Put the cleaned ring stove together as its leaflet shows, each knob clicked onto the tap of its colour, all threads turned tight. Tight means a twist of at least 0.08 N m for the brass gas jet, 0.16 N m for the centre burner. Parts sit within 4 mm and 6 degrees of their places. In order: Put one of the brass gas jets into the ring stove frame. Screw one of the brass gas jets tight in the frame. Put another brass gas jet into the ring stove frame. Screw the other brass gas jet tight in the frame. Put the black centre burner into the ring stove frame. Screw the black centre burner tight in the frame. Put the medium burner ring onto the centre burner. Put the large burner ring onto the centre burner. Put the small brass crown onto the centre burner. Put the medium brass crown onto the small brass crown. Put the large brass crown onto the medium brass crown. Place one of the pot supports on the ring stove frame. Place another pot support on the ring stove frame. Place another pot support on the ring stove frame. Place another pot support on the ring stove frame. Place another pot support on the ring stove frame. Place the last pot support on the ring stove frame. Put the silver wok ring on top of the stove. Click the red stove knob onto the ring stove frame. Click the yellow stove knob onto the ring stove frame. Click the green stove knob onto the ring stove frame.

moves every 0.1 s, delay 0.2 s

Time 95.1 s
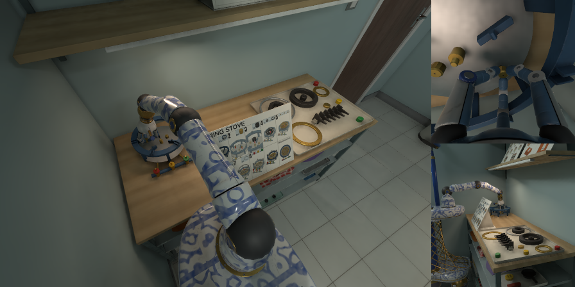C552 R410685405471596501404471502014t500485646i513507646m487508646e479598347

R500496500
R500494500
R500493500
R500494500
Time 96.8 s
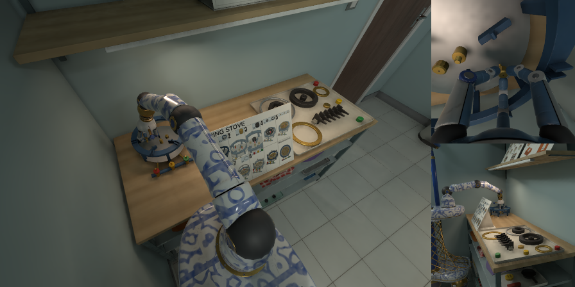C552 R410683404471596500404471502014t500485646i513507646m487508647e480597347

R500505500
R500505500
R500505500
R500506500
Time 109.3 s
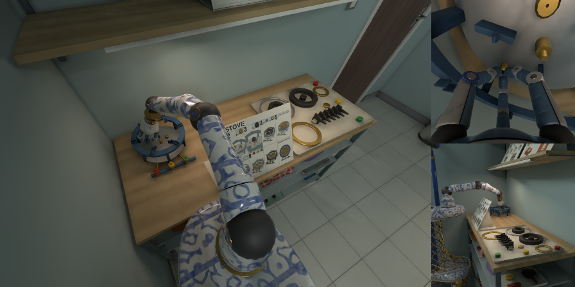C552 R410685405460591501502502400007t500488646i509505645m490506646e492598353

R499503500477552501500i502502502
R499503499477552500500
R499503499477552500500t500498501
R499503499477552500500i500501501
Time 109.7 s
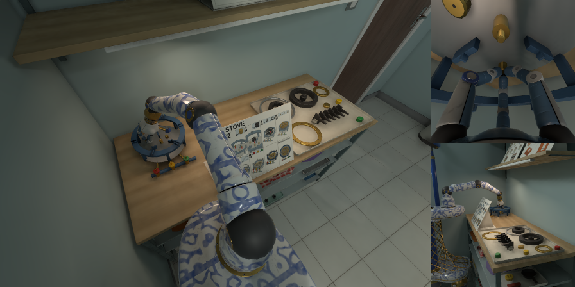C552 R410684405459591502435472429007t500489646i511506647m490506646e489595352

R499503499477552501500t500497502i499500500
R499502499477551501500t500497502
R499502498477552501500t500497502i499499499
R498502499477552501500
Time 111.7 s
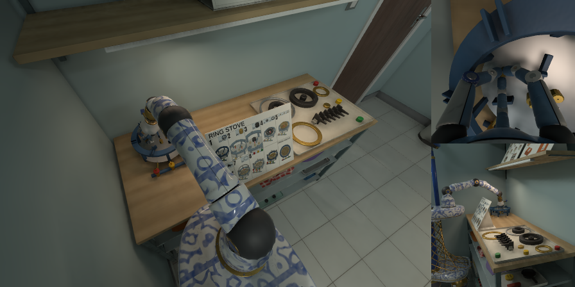C552 R410685405459591501591541491010t500488646i510502645m485506648e472592341

R499501500479549501500i497504501m508497497
R499502501487532500500t500499500m508496496
R499502501i497499499m507495496
R500502501m507495496
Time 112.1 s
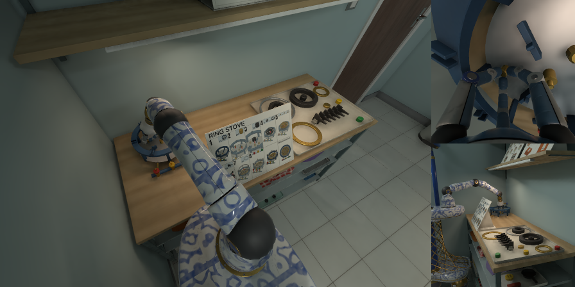C552 R410686404459591502561528426012t500489646i512510648m487508648e470593339

Ri496497498m507494496
Rt500498501i496497498m508495496
Ri496496497m508495496
R500501501i496496497m508495496
R502498501i496495497
R503494501t500499501i495495497m508495496
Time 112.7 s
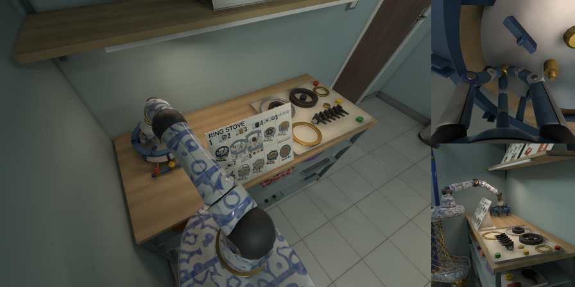C552 R410686404459591502557527422011t500488646i512509648m488506647e469593339

R504492501500500500500m507497497
R504490501501497500500t500501500i496496498
R503494500509478499500i500499500m499501501
R501498500518458499500i502501501m496504502
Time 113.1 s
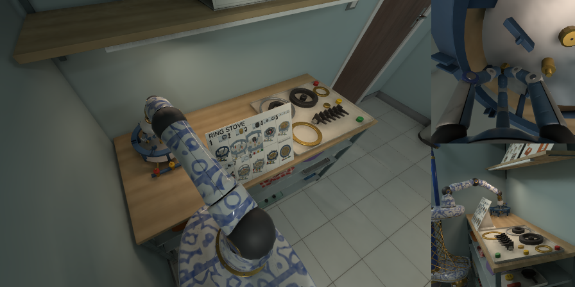C552 R411683404459591501558527423003t500487647i508504645m495502644e470590339

R500500500523448499500i502502501m495504503
R500500500524445500500
R500500499523445500500
R501500500523445499500
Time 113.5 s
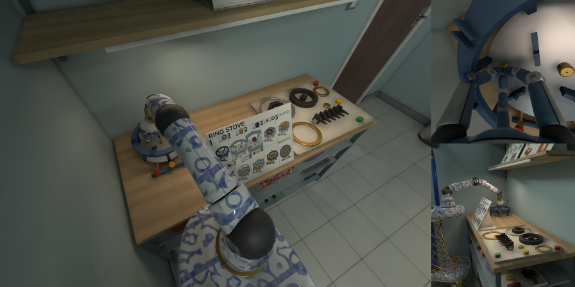C552 R411682404460591502591540486007t500488647i510505646m491505646e473589340

R500499500524445499500
R500499499524445500500
R500500499524445500500
R500500500524445500500
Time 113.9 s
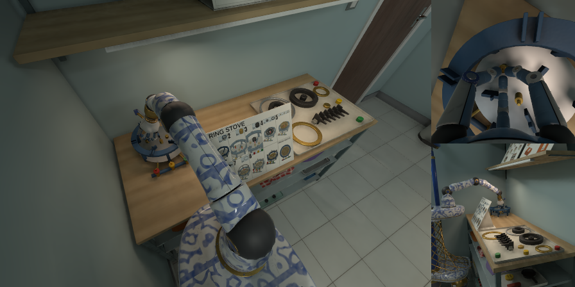C552 R411682404460592501569529566008t500488647i510506646m490506647e477588343

R500500500524445499500
R500500500523445499500
R500499500523445499500
R500500500524445500500
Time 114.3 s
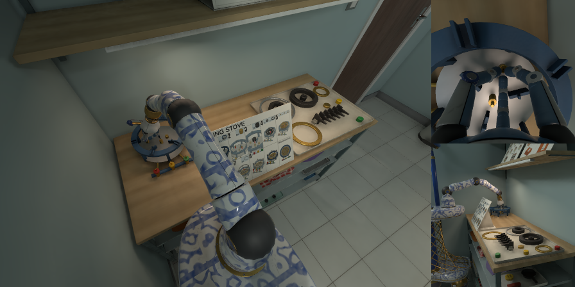C552 R411682404460592501499498600008t500488647i510506646m490506647e481589345

R500500499524445500500
R500500499524445499500
R500499500523446499500
R499499500523445500500
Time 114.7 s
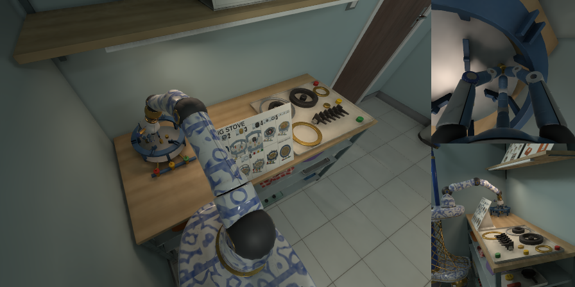C552 R411682404460591502430468564008t500488647i510506646m490506647e485590348

R500499500524445500500
R500500499524445500500
R500500499524445499500
R500500500524446499500
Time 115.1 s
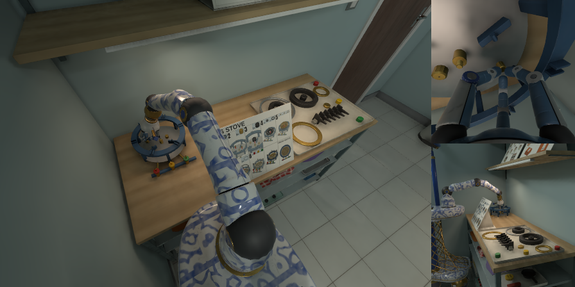C552 R411682404459591501410460484008t500488647i510506646m490506647e489592350

R499500500524445500500
R500500500524445500500
R500499500524445500500
R500499499524446500500
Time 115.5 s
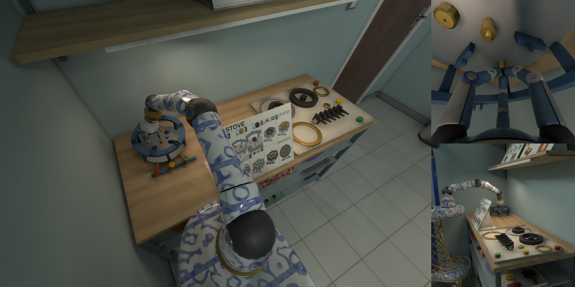C552 R411682404460591501452480415008t500488647i510506646m490506647e492594352

R500500499524445500500
R500500500523448500500
R500500500515467500500
R500500500
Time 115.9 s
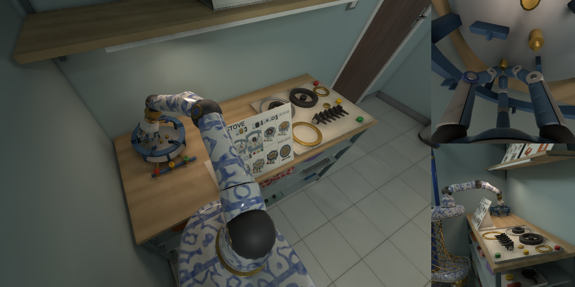C552 R411682404459591501526513404008t500488647i510506646m490506647e496597354

R500499500501498500500
hold
hold
R500500500
R499504501
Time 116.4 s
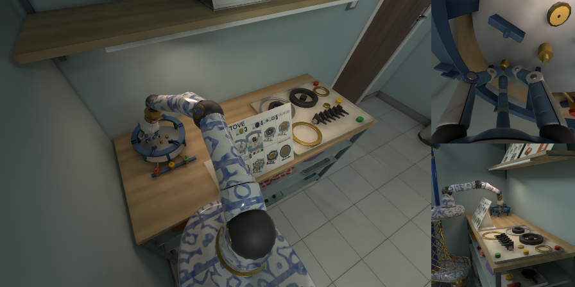C552 R411682404459591501537518409008t500488647i510506646m490506647e496598355

R497507501
R496508500
R497507500499504500500
R497506499491521500500
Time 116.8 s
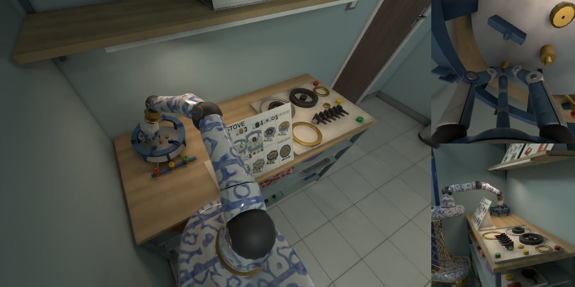C552 R411684405460591501537518409008t500488647i510506646m490506647e495599355

R497504499483539500500i502500502
R498503499478549501500
R498502500477552501500i502502503
R498502500477552501500
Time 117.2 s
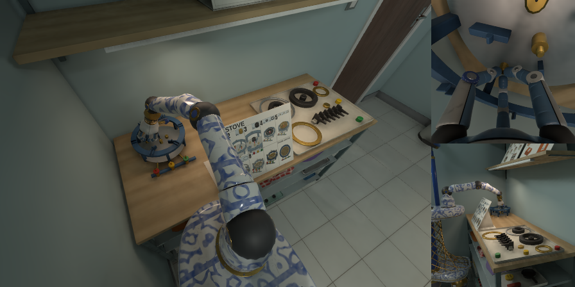C552 R411685405460591502492498400007t500488647i510504645m490506647e493598354

R498503500477552500500i502503503
R499503500477552500500
R499503499477552500500
R499503499477552501500
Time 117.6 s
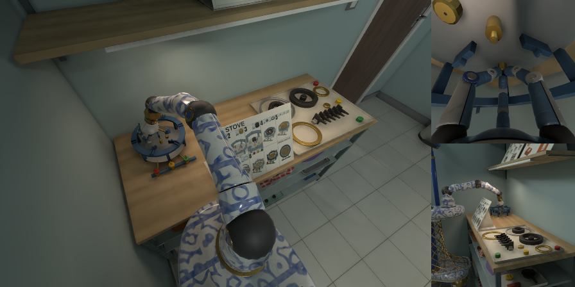C552 R410684405460592502429470436007t500489646i511506647m490506647e489595352

R499502499477552501500t500498501
R499502499477552501500i500500499
R498502499477552500500i499499499
R499502499477552500500
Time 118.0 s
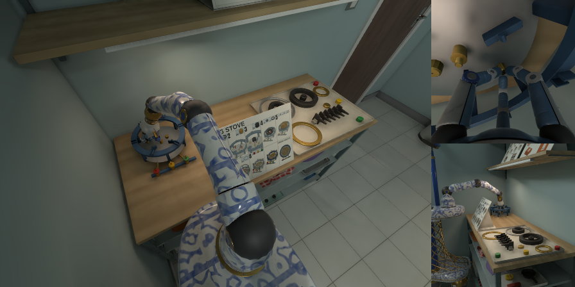C552 R410685405459591502409459511009t500487647i511507648m490506647e486593350

R499502499477551501500i499499499
R499503499477552501500t500502499
R499503499477552500500m498497500
R499503499477552500500t500503499m497496501
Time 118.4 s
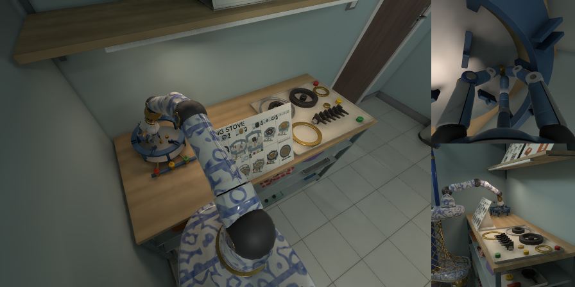C552 R410685405459591502445474579009t500486648i510506647m492509646e482592348

R499503499477552501500m496496501
R499503499477552501500t500504498m495496501
R499503499477552500500m495495501
R499503499477551500500m495496501
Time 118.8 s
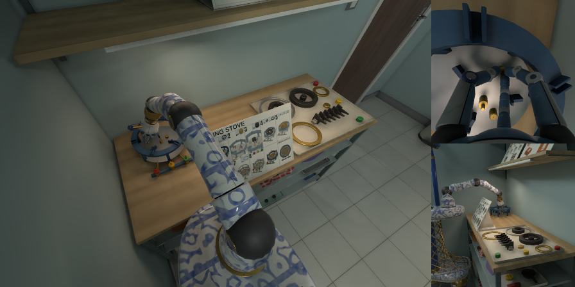C552 R410685405459591502515505599008t500488647i510506647m491507646e479591345

R500502500477552501500
R500502500478552501500m500498500
R500502500478552500500t500499501m502498500
R499503499477552500500i499503501m503499500
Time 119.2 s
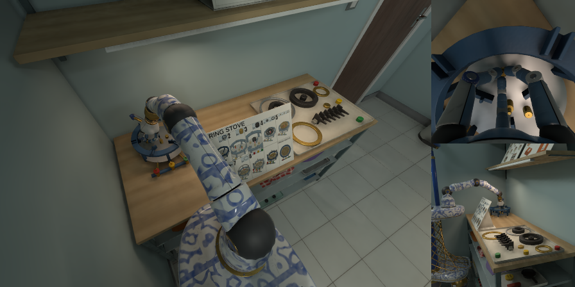C552 R410685405459591501575533558009t500490646i511504646m485505647e476592343

R500503499477552500500i499504501m504499499
R500503499477552501500t500499500i499505501m505498498
R499503500477552501500m506498497
R499503500477552500500i499506501m507497497
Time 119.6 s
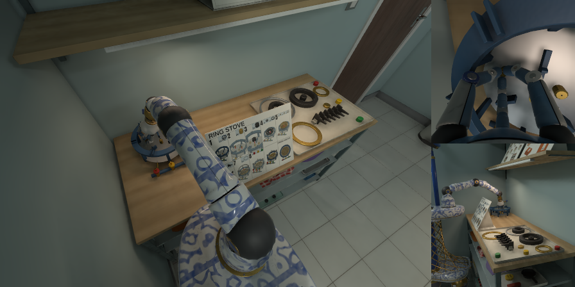C552 R410685405459591501590540482010t500488646i511504646m485506649e472592341

R499501500479549500500i498503500
R499501501487532500500m507496497
R500501501495513500500t500499501i498499500
R500502501i498498499m506495496
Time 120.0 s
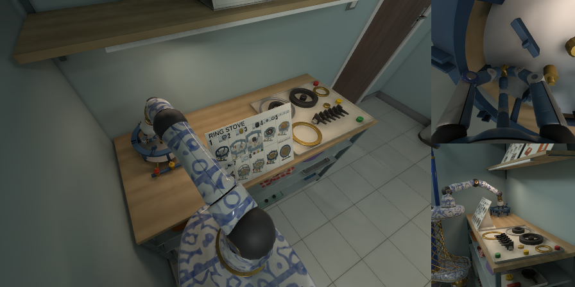C552 R410686404459591501559527424011t500489646i511510648m488508648e470593339

Ri497497499m506494496
Rt500499501i497497498m506494496
Ri497496498
R501501502
R502498502i496495498m506495497
R503494501t500498501m506496497
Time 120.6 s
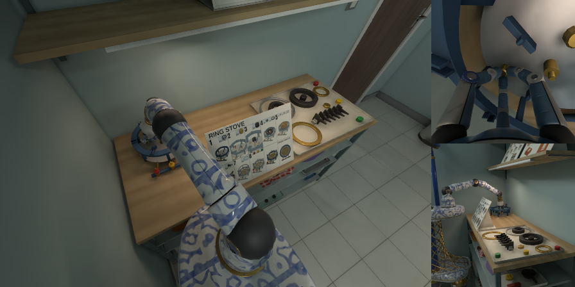C552 R410686404459591501557527422010t500488646i512509648m489506646e470593339

R503492501t500499501i496495498
R503490501502497500500t500500499i497496498m506498497
R503494500509478500500i500499500m499502501
R501497500518458499500t500501499i502502500m496504502
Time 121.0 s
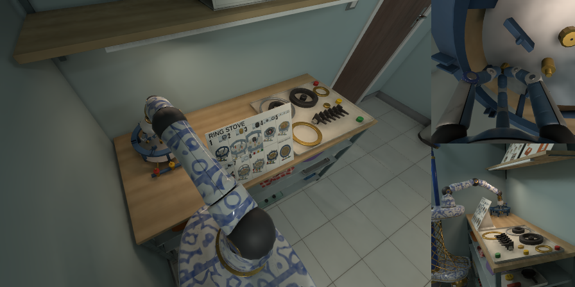C552 R411683404459591502558527423003t500487647i508504646m494502644e470590339

R500499500523447499500i502502501
R499500499524445499500m497502502
R500500500524445500500
R500500500524445500500
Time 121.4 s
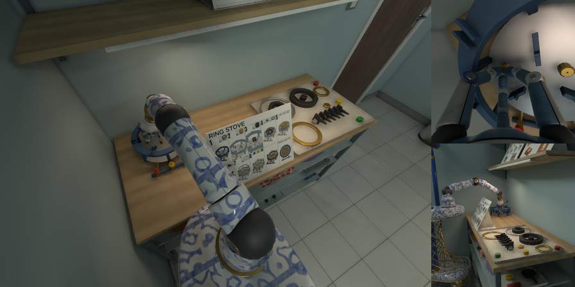C552 R411682404460592502591540486007t500488646i510506646m490506646e473589340

R501500500524446499500
R500500499523446499500
R500499500523445499500
R500500500524444499500
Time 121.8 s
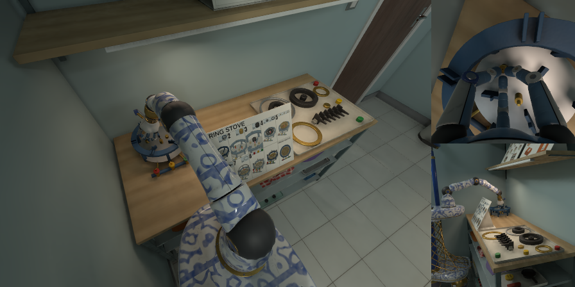C552 R411682404460591502569529566008t500488646i510506647m489506647e477588343

R500500500524445500500
R500500499524445500500
R500500499523445499500
R500499500524445499500
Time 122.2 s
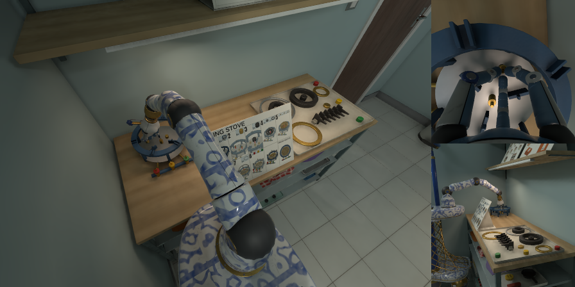C552 R411682404459591502500498600008t500488646i510506647m489506647e481589345

R500499500524445500500
R500500500523445500500
R500500500524445499500
R499500500524445499500
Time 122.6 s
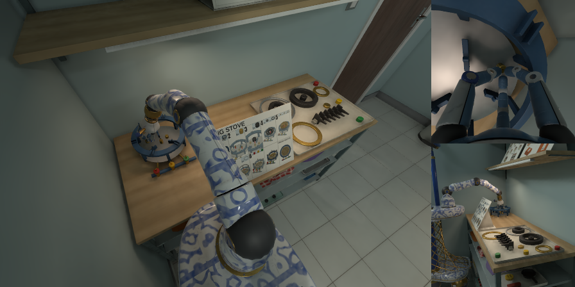C552 R411682404459591501430468564008t500488646i510506647m489506647e485590348

R500499499524446499500
R500500499524446500500
R500500500524445500500
R500500500524445499500
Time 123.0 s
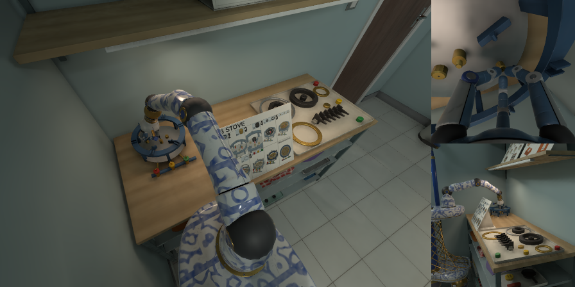C552 R411682404459591502410460484008t500488646i510506647m489506647e489591350

R500499500524445499500
R500499499524445499500
R499499500524445500500
R500500500524445500500
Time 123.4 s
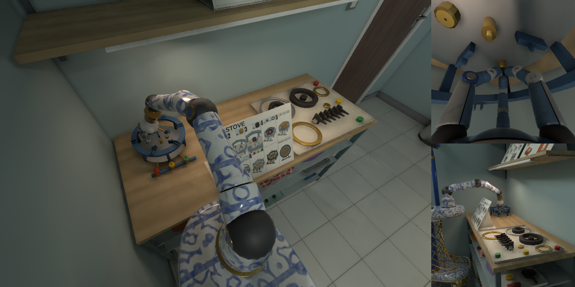C552 R411682404460591502452480415008t500488646i510506647m489506647e492594352

R500500500524445500500
R500500499523449500500
R500500499515468500500
R500500500505488500500
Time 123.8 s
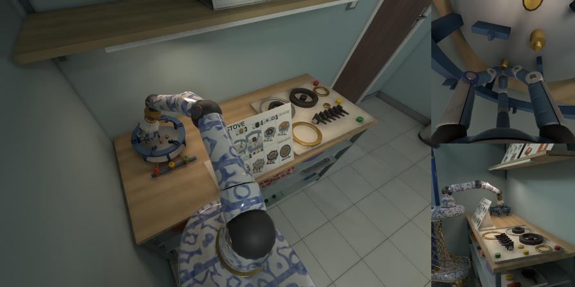C552 R411682404459591501526513404008t500488646i510506647m489506647e496597354

hold
R500500500500500500500
hold
R500499500
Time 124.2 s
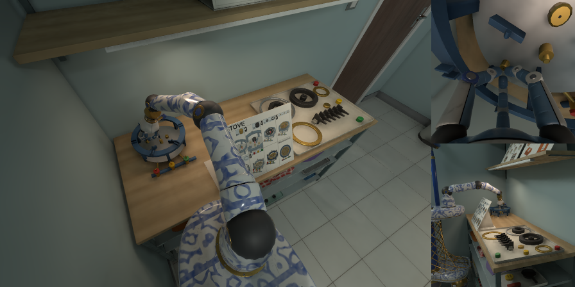C552 R411682404459591501537518409008t500488646i510506647m489506647e496598355

hold
hold
R499502500
R498506500
R497509500
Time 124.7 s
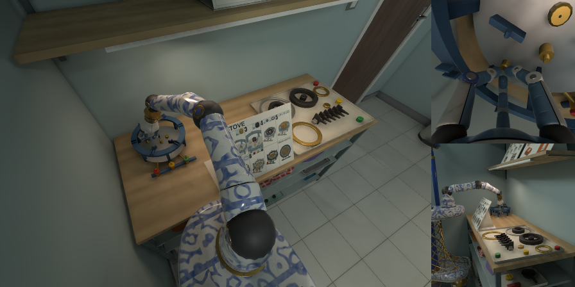C552 R411682405459591502536518409008t500488646i510506647m489506647e496598355

R497508499
R497507499495511500500
R497505499486530500500
R497503499480545501500i502501502
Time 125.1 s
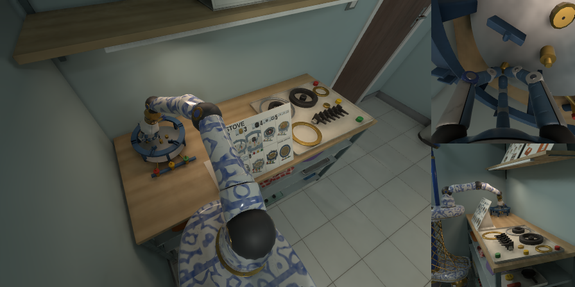C552 R410685405460591502531516406007t500488646i509505645m489506647e494600355

R498502500478551501500
R498502500477552501500i502502502
R498503500477552500500i502502502
R499503500477552500500i502503502
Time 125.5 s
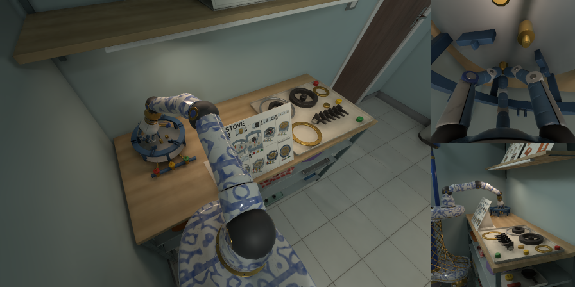C552 R410685405459591502466486407007t500488646i510505646m489506647e492597353

R499503499477552500500
R499503499477552501500t500499501
R499503499477551501500t500498502i499500500
R499503499477552501500t500497502i499499499
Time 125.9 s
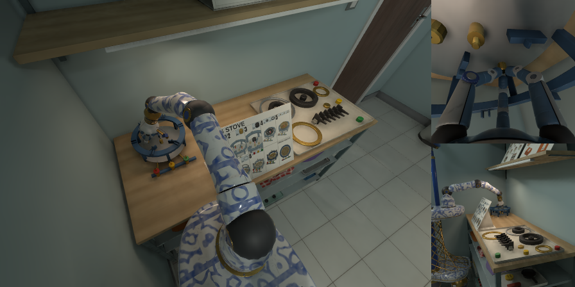C552 R410685405459591502415463462008t500490645i511507647m489506647e488594351

R499503498476552500500
R499503498477551500500t500496502
R498503499477551501500
R499502500477552501500
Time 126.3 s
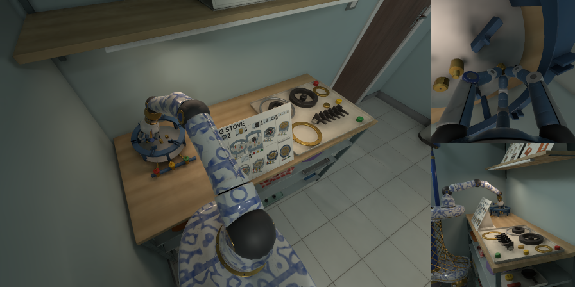C552 R410685405460592502416463540008t500488647i510506647m490506647e485593349

R499502500477552501500m499499500
R499502499477553500500t500501500
R499503499477552500500m497497500
R499503499477552501500t500503499
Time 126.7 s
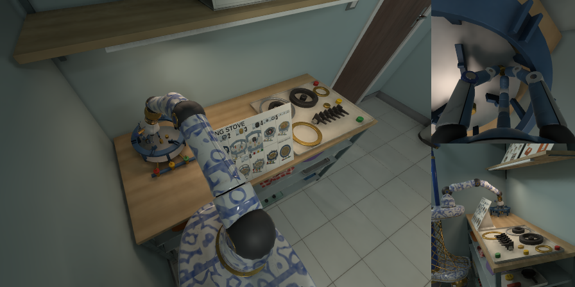C552 R410685405459591502469484594010t500485648i510506646m492508646e481592347

R500503499477552501500m497496501
R500502499477552501500t500504498m497496501
R499502500477552500500m498496500
R499502500478552500500
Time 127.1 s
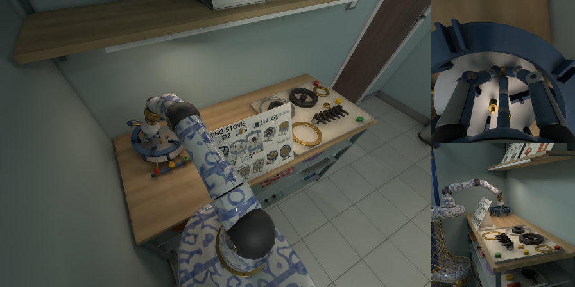C552 R410685405459591501541517590010t500487647i511506646m488507647e478591345

R499502500478551500500m501497499
R500502500478552501500
R500503500477552501500t500499500i499503501m503497499
R499503499477552501500i498504501m504497499
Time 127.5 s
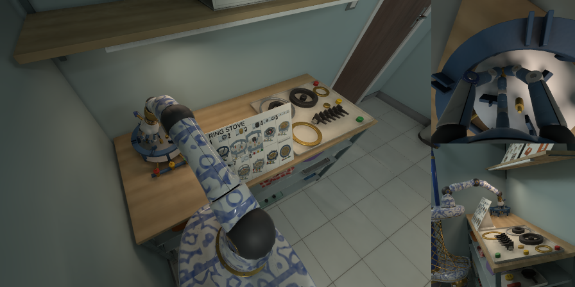C552 R410686405459591502587538531010t500489646i511504646m486506647e474592342

R499502499477551500500m505497498
R499501500478552500500m505497498
R498502501478552501500i497500499m506497498
R498502501483541501500t500499501i497499499
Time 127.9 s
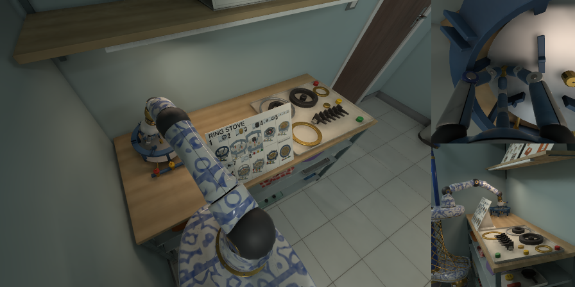C552 R410686404460591501580536453011t500488646i512508648m487507648e471593340

R499502501491521500500m506495497
Ri497497498m506494496
Ri496497498m507494496
Rt500498502i496497498m507494496
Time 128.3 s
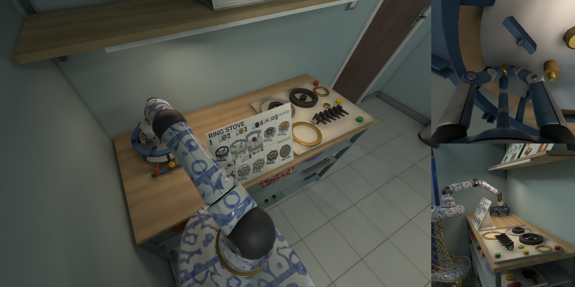C552 R410686404459591502557527422011t500489646i512509648m488508648e470593339

Ri495496498m507494496
R500502501t500497502
R500500501i495495497m507493495
R502497501
R503494501500500500500t500497501i494495496
R504490501
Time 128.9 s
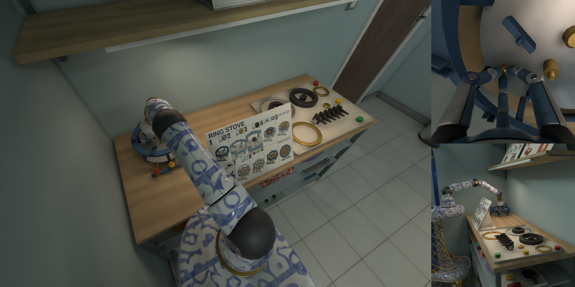C552 R410686404459591501557526422008t500488647i512507648m490504646e470592339

R504490501505488500500t500500499m505498497
R502495500514467499500t500502499i501501501m498503502
R500498500521452499500i502502502m496505503
R500500500524446499500i503502502
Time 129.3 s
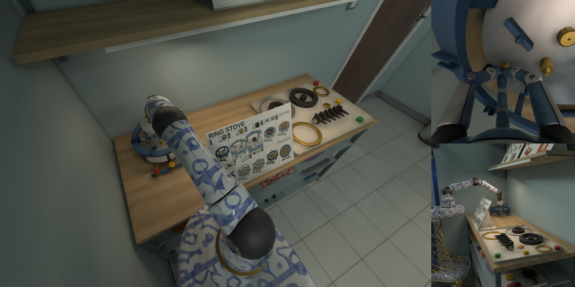C552 R411682404459591501566530431003t500486647i508503645m494501643e471589339

R500500500524445500500
R500500500524445500500
R500499500524445499500
R500500499524444499500
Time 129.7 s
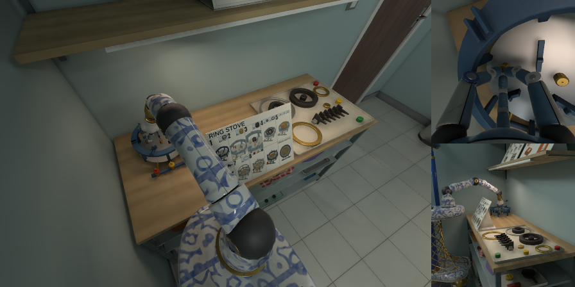C552 R411682404459591502591540507007t500488647i510505647m490506646e475588341

R500500500524445499500
R500500500524445500500
R500499500523445500500
R500499499523445499500
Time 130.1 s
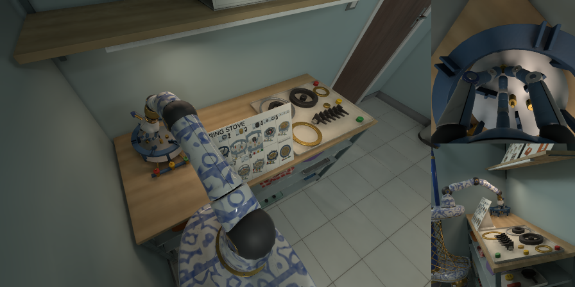C552 R411682404460591502555522581008t500488647i510505647m490506646e478588344

R500500500524445499500
R500500499524445500500
R500500500524445500500
R500500500524445499500
